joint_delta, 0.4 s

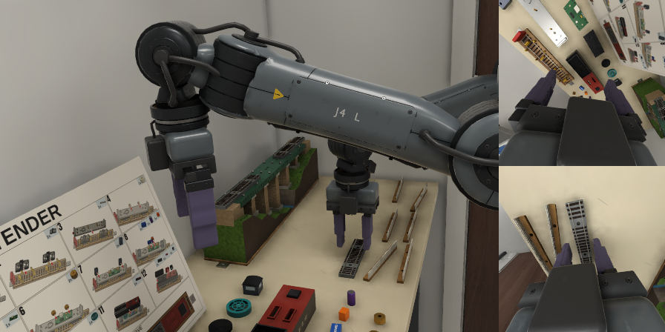R joints -9 7 -20 91 -18 -80 -45, 335 -133 43, 0 0 -100, 99 -11 0, 43. L joints 13 5 -5 101 15 -114 25, 489 262 265, 0 0 -100, 57 -82 0, 94. Torso joints 717. Base. Camera 237 781 516, 30 -90 -31, -95 -29 -9

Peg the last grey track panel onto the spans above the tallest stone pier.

R511504488470507522504500
